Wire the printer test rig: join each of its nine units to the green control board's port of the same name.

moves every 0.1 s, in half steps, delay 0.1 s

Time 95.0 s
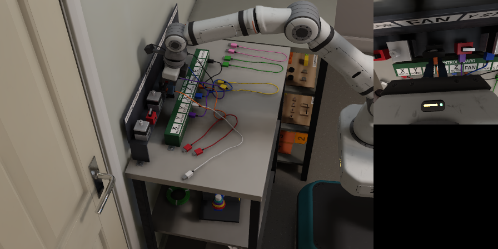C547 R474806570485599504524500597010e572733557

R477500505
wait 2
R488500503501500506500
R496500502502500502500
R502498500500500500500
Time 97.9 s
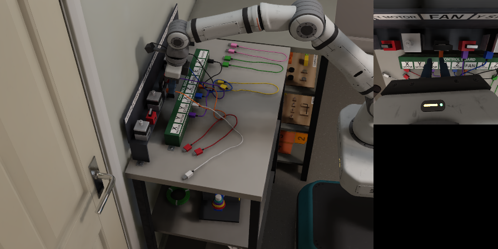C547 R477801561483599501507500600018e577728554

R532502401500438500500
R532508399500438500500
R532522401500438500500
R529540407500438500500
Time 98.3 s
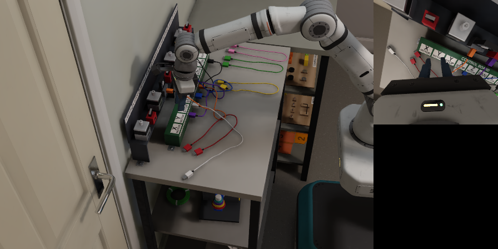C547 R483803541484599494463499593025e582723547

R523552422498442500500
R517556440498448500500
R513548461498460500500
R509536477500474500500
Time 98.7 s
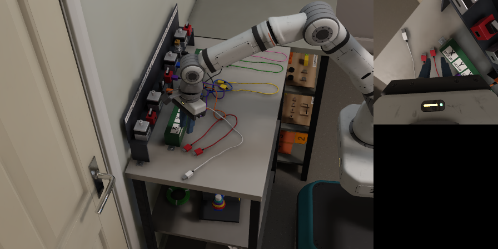C547 R487814528488599488432500573025e581724543

R505518491500488500500
hold
R500500500
R500500502500500500500
hold
R500500502500502500500
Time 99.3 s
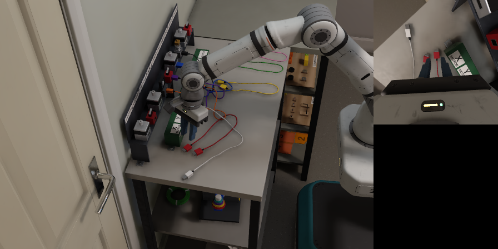C547 R488816527488599488428500569025e580725543

R500502502500508500500
R500520502
R500544502500504500500
R500556500
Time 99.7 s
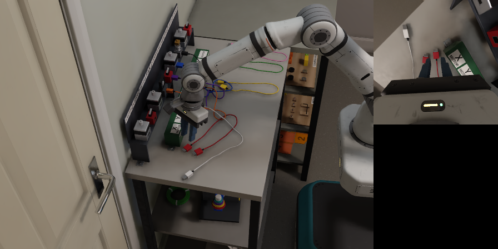C547 R488820527488599488430500572025e579726543

R500552500
R502540500
R500528500
R500516500
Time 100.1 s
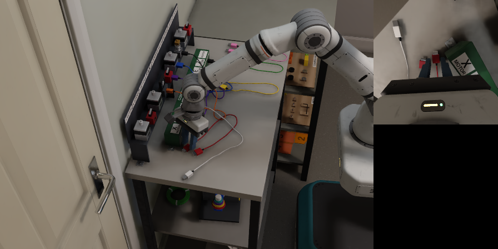C547 R488829527488599488431500572025e576729542

hold
hold
R500498500500500500475
hold
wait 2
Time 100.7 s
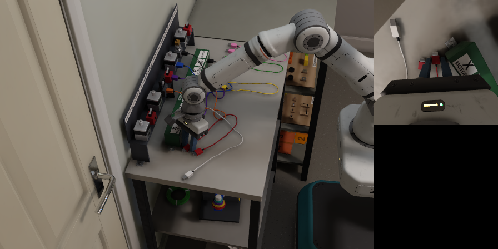C547 R488830527488599488431500572020e576729542

hold
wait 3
R500486500
R500472500500504500500
R500468500500520502500
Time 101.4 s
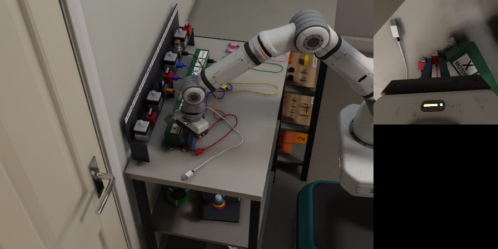C547 R488828527488599488431500572018e577728542

R502476500500538502500
R502480502500554500500
R503482506500560500500
R507488511500562502500
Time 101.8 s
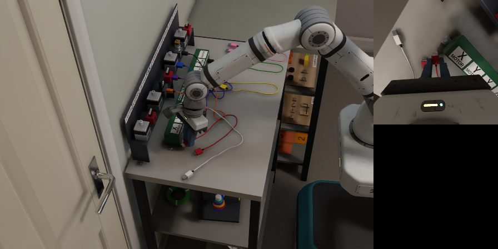C547 R488823527484598492455500589018e580725542

R510494515500562502500
R510496519500564502500
R512498522500562500500
R508502519500554500500
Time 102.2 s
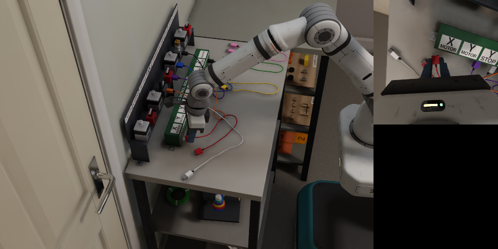C547 R490822531481598500498500600018e583723541

R504506515500542500500
R501512510500524500500
R497516506
R498512504500502500500
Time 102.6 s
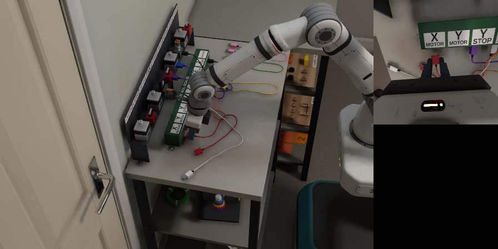C547 R490824533482598505523500597018e582724541

hold
hold
hold
R496500502
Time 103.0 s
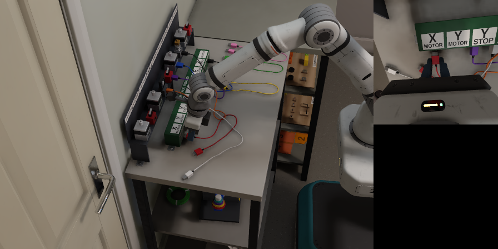C547 R490825534482598505524500597018e582724541

R492500501498500498500
R490500503
R488498503
R490498503
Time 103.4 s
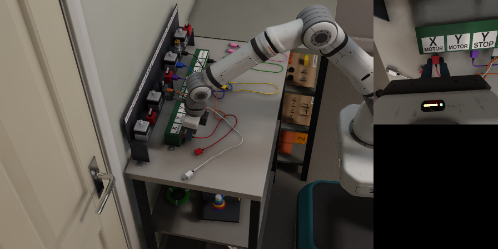C547 R488825534483598504524500597018e580725542

R488500503502500502500
R485500504
R483502504
R481502506500500504500
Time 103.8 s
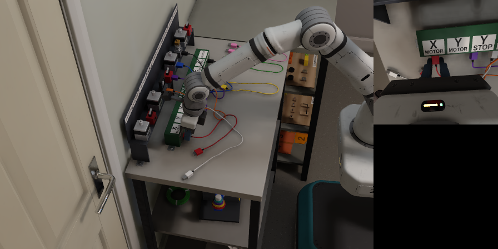C547 R487825534483598504524500597018e579727542

R477502505501500506500
R477502507
R477502507
hold
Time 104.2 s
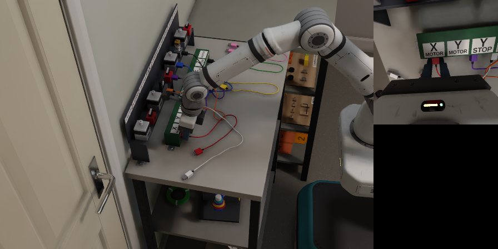C547 R486825535484599504524500597018e578728542

hold
R485502504
R496500502500500504500
R500500500500500502500
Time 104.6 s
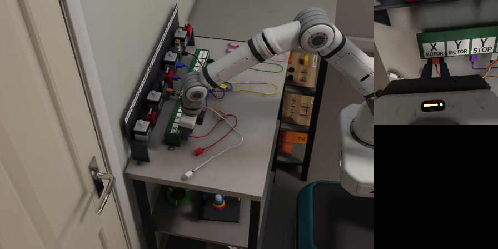C547 R486825535483598504524500597018e578727542

R504500500500500500500
hold
hold
R504500498500500498510
R504500498500500498506
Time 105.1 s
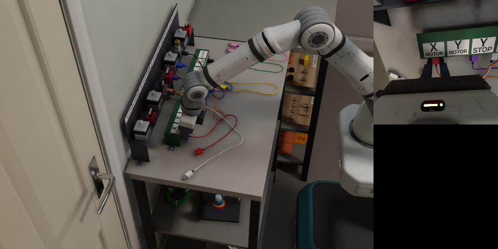C547 R486825535483598504524500597018e579727542

hold
hold
hold
hold
hold
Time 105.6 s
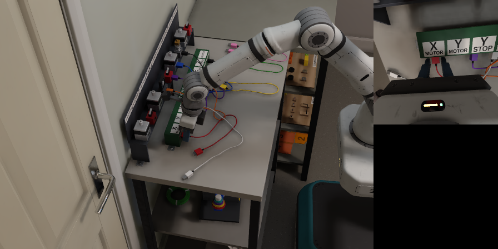C547 R487825534483599504524500597028e579727542

hold
R500498500
R500484500
R500468498500498502500
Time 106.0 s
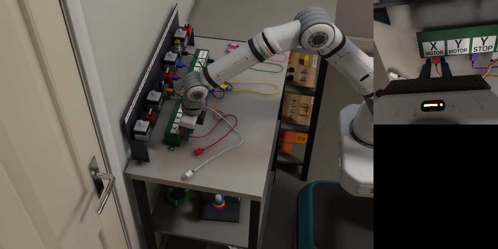C547 R487824534484599504524500597024e579726542

R504454486500494502500
R506450470500484502500
R502464450500464500500
R500484434500446500500
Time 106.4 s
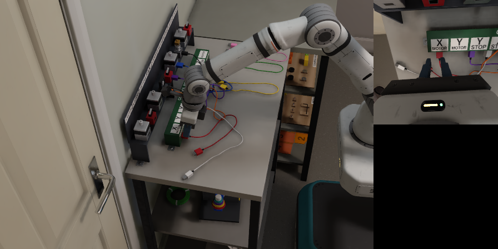C547 R487815529482598502511500599024e583723540

R497500421500436498500
R496504417500436500500
R496506415500436500500
R498506415500436500500
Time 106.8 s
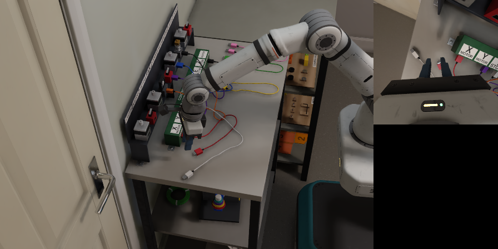C547 R487815512483598494466500594024e581726535

R499506425500442500500
R497506437500452500500
R497504457498468500500
R499502474498480500500
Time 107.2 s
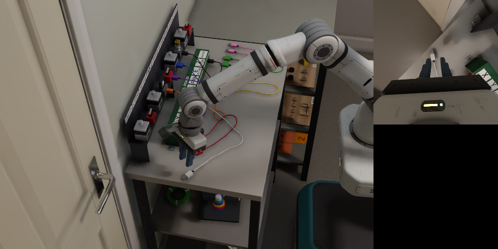C547 R486817499487599489436500577024e578729530

R499498490
R500500496
R500500498500500500500
hold
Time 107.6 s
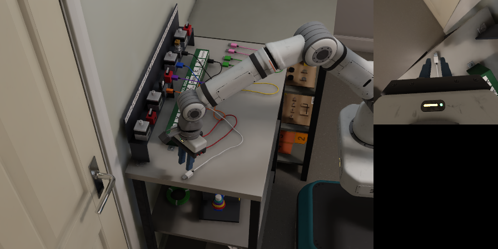C547 R486816497487598488433500574024e578730529

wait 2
R505510505
R509522509500498500500
R512538514
R512546514
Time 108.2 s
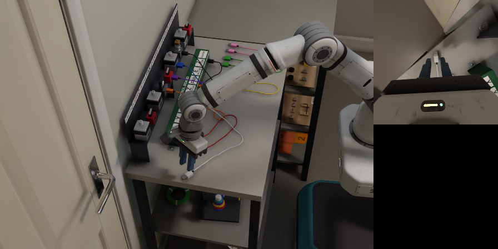C547 R487819498487598488432500573024e578730530

R509546507
R504538502
R500528500
R500518500
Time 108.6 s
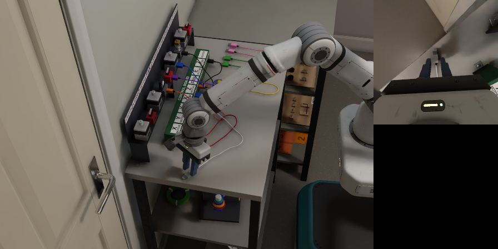C547 R489828500487598488432500573024e576731530

R500508500
hold
hold
R500500500500498500476
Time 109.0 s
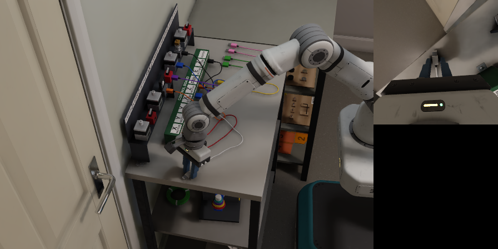C547 R489830500487598488432500573024e576732530

hold
hold
hold
hold
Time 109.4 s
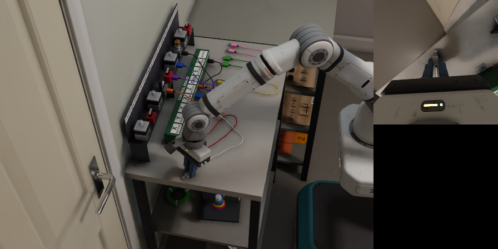C547 R489830499487598488431500573013e576732530

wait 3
R500484500500502500500
R500464502500504500500
R500436500500518500500
R500418502500534500500
R497408510500548500500
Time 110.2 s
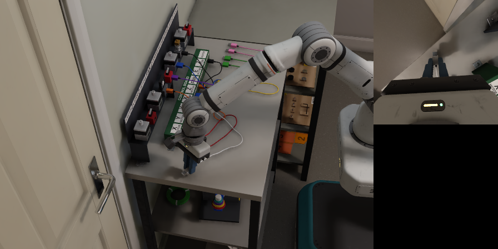C547 R489821500486598489438500579013e579728530

R491408525500556500500
R481430554500560500500
R472460581502560500500
R464486598502558500500
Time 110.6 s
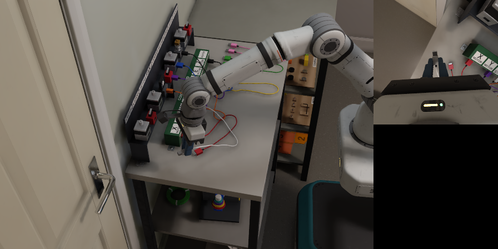C547 R486805507483598495474500597013e582725534

R464498600500554500500
R464502596500548500500
R467504589500544500500
R466508566502532500500
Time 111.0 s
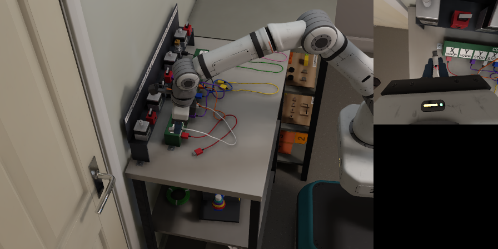C547 R478804528483598502511500599013e577728540

R467512544502520500500
R469512523
R475510511
R485506504
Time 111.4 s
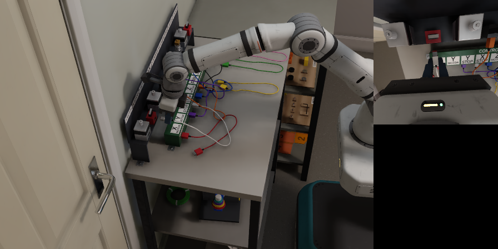C547 R472806536483598505524499597013e572733542

hold
hold
hold
R498500500500500502500
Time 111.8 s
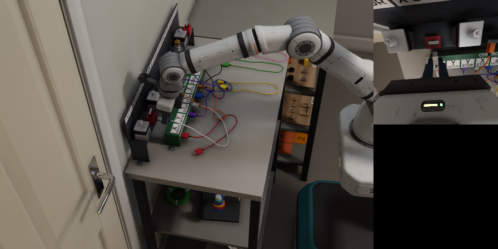C547 R470807536483598505524499597013e571734542

R492498501
R490498501
R490500503
R490502503500500502500
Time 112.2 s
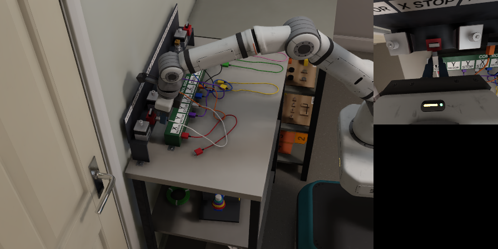C547 R469807536482598505524500597013e570735542

R490498503
R490500503
R485500504502500502500
R483500504502500504500
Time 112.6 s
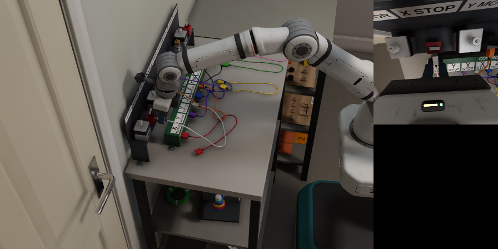C547 R467807537482598505524500597013e569737543

R483500504
R479500506
R477500505
R473500507501500506500
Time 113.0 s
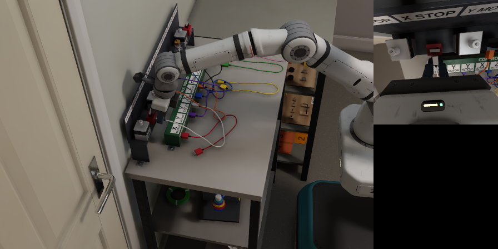C547 R466807537483598505524499597013e567739543

R471500507501500508500
R475500507
hold
hold
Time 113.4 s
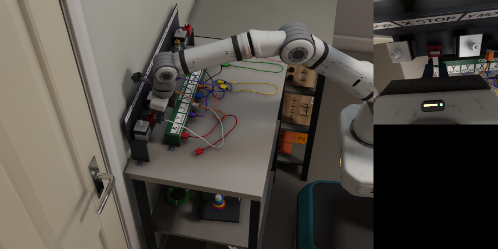C547 R465807537483598505524499597013e566740543

R487500505501500506500
R496500502500500504500
R502498500500500502500
R506498499
R506498499500500500500
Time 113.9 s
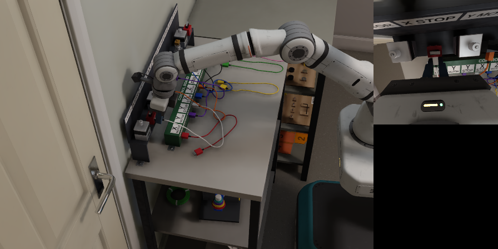C547 R466807537482598504524500597013e568738543

hold
hold
R502498500500500500500
hold
hold
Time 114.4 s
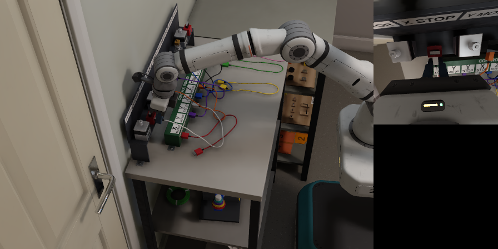C547 R466807537482598504524500597013e568738543

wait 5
R502498500500500500510
R502498500500500500508
hold
hold
R500500500
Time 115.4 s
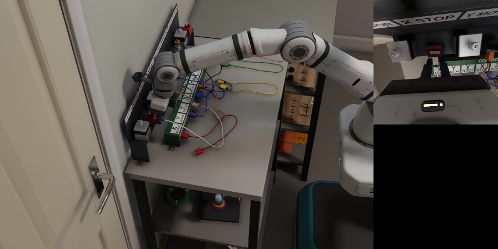C547 R466807537482598504524500597021e568738543

R500490500
R502474500500500500504
R516466516
R537474541
